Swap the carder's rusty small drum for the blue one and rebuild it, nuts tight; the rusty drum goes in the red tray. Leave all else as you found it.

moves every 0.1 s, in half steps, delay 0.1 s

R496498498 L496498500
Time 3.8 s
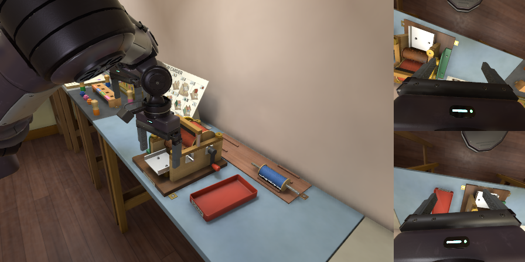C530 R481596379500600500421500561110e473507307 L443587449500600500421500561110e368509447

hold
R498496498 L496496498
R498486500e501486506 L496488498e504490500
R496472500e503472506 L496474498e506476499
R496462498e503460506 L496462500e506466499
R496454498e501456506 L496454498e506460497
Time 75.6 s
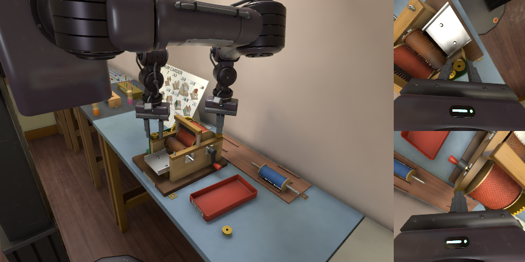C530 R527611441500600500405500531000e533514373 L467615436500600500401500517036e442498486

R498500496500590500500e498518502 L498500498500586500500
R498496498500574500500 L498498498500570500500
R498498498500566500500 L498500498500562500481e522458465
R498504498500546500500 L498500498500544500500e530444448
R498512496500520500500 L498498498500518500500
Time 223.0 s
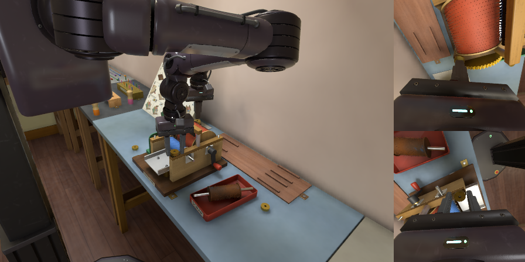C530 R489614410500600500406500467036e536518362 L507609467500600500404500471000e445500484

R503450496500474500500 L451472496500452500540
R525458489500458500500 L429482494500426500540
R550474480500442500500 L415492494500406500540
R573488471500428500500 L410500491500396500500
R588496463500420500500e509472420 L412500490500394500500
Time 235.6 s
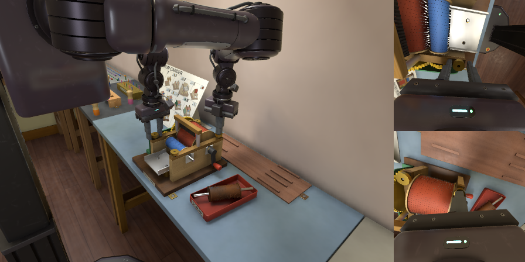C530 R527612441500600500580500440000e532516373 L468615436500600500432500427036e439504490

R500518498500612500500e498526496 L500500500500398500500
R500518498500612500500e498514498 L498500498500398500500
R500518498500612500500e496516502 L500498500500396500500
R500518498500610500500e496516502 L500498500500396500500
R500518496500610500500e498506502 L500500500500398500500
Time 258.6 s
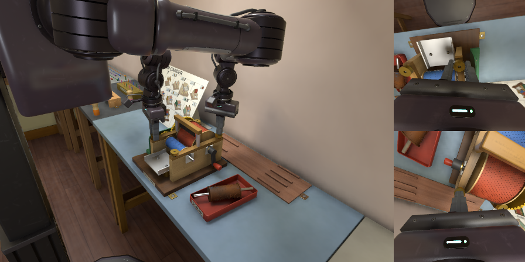C530 R527611441500600500409500542000e532519372 L468616436500600500456500590027e430524494

hold
hold
hold
R498500498500454500500
R498500498500408500500
R498498500500394500500
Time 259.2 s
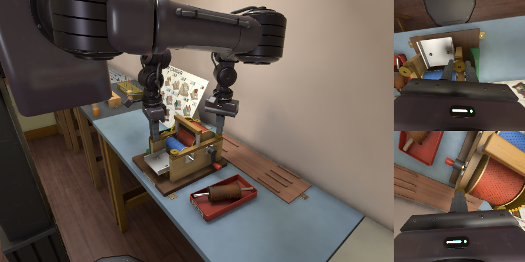C530 R527611441500600500404500529000e533517372 L468616436500600500456500590027e430523494

R496498498500392500500e496470515
R496498498502390500500
R500500498500390500500
R500500498500390500500
R498498500500392500500e492470517
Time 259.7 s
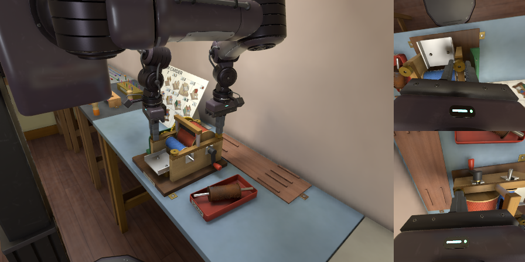C530 R527611441500600500426500433000e532510374 L468616436500600500456500590027e430523494

R496498500500392500500
R498498498500392500500
R498500498500390500500
R498500498500390500500
R500498498502392500500e493482509
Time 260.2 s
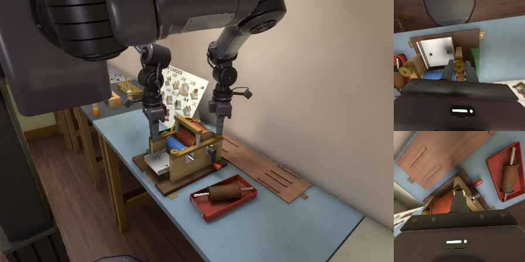C530 R527611441500600499521499402000e530502378 L468616436500600500456500590027e430523494

R498498498502392500500e498496502
R498500498500392500500e500508502
R498500498500390500500e498506504
R500498500500390500500e497502506
R500498500500392500500e498506504
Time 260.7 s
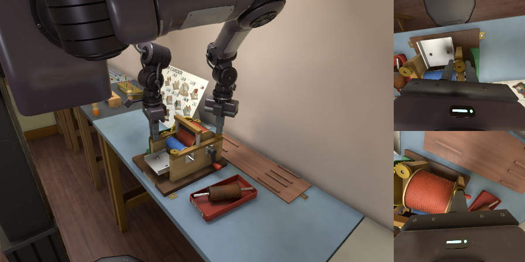C530 R527611441500600500595500469000e529500378 L468616436500600500456500590027e430523494

R498498498500392500500e497502506
R498500498500392500500e497502506
R498498500500392500500e498506504
R498500498500390500500e502506498
R500500498500390500500
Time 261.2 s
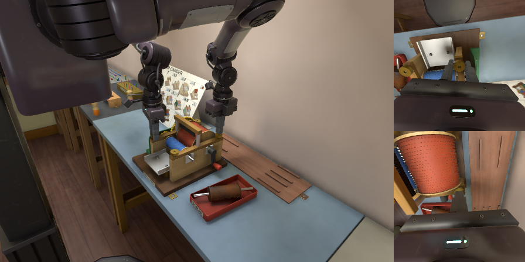C530 R527611441500600500575500566000e529500379 L468616436500600500456500590027e430523494

R500498498500390500500
R498496498500392500500
R496500498500398500500
R498510498500438500500
R498518498500478500500
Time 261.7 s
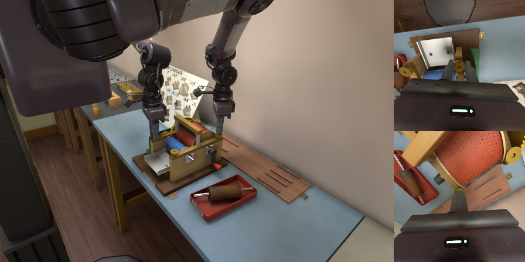C530 R527611441500600500482500598000e526494381 L468616436500600500456500590027e430524494

R498522498
R498526500
hold
R498528498500510500500 L500498500500506500500
R500528498500548500500 L500498500500544500500e508488497
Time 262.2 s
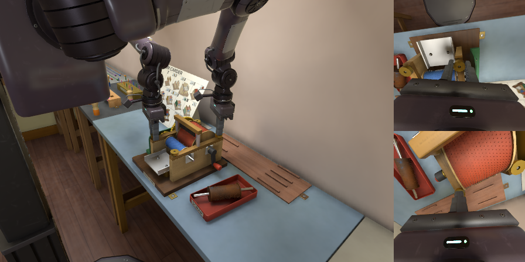C530 R527613441500600500472500596000e526495383 L468616436501600500456500590027e430523494

R500528498500588500500 L500498500500584500500
R500528498500608500500 L500498500500600500500
R500528498500612500500 L500498500500602500500e513476494
R500528498500612500500 L500498498500604500500
R500528498500610500500 L500498498500604500500
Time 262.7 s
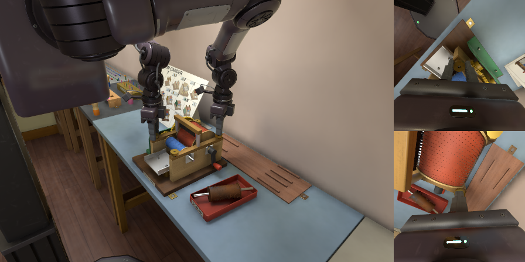C530 R527613441500600500546500589000e529501379 L467616436500600500526500597027e431519494

R500528498500612500500 L500498498502604500500e515474494
R500528498500612500500 L500498498502604500500
R500528498500612500500 L500498496500602500500
R500528498500612500500e501540494 L500498496500604500500e513474494
R500528498500612500500 L498498496500604500500
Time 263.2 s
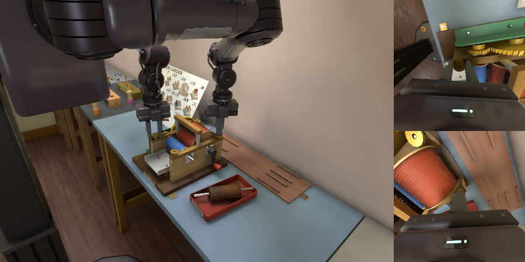C530 R527613441500600500600500505000e531510375 L468616436500600500595500532027e435513493

R502528496500612500500 L498498496500604500500
R500528496500612500500 L498498496500604500500e517470488
R497528494500612500500 L498498496500604500500
R497528494500612500500 L496498497500604500500
R498528496500614500500 L496498497500604500500e513470488
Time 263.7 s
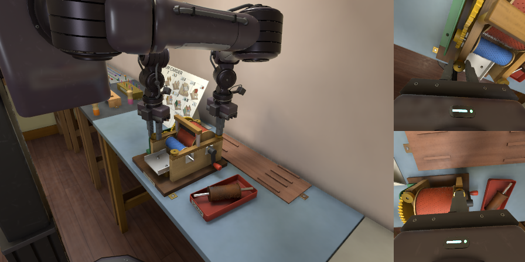C530 R527613441500600500555500417000e532518373 L468616436500600500579500438027e439505490

R496528498500614500500e494530501 L496498497500604500500
R496528498500612500500e495516505 L496498497500604500500
R494528499500612500500e496518500 L498498500500606500500e504494498
R496528498500612500500e496516500 L502498500500604500500e498502502
R496528500500614500500e497510504 L502498498498606500500e498504502
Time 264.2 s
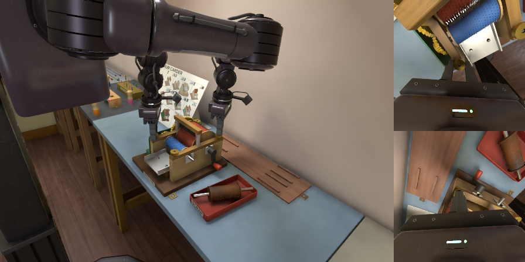C530 R527613441500600500455500410000e532521372 L467616436500600501493501400025e442500487

R496528500500614500500e496514502 L502498498498608500500
R496528500500612500500e496514502 L502498496500610502500e502500500
R498528500500612500500e495516505 L500498496500610500500
R498528498500614500500e496516502 L500498496498608500500e498502504
R498528496500606500500e496516500 L498498498500600500500
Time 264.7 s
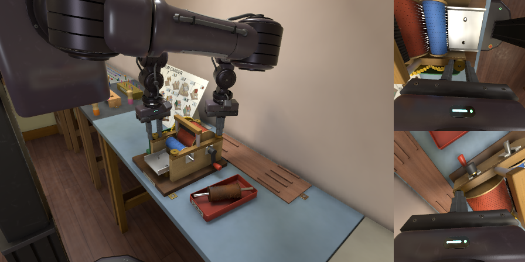C530 R527613441500600500400500493000e532521372 L468616436500600501413501450026e442499487

R496528497500566500500e496516500 L498498500500564500500e500498498
R496528498500526500500
hold
L498500500500504500500
R496526498 L498500500500504500510
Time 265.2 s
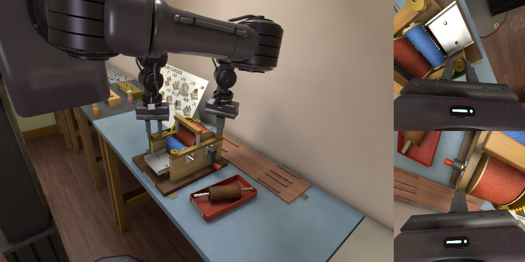C530 R528613441500600500409500542000e532522372 L468616436500600500400501494027e442499487

R496520498 L498500500500502500509
R496512498e500494500
R496506498e500488504
R496498498e500488504 L498498500500502500500
R496490498e500486504
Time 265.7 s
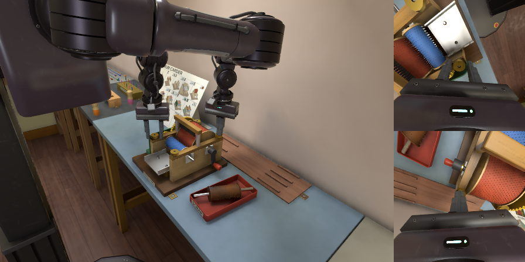C530 R528613441500600500409500542000e532520372 L468616436500600500400500495036e442499487

R496484498e500484502
Re499490506
hold
hold
hold
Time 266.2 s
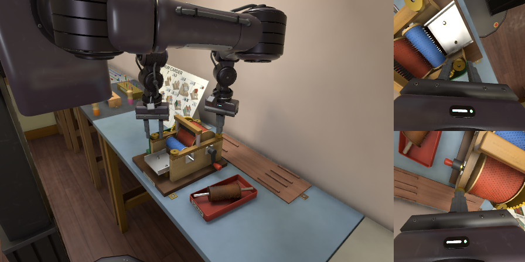C530 R527611441500600500410500543000e533517372 L468615436500600500400500496036e442499487

hold
hold
R498486498 L498488498
R498470496500500500540e500476504 L498470498500498500514
R501448490500496500540e506452497 L498444502500496500500
